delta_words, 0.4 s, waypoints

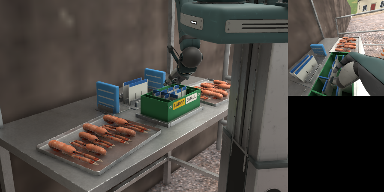R 104 369 1269, -64 66 40, 65 18 74, 6, tips 15 32 124, 16 62 125, 6 44 74. Base. Camera 522, 0 32 95, 100 0 0

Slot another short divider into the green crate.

R right 0 tipaway 0t500500500i500500500m500500500 B428496563
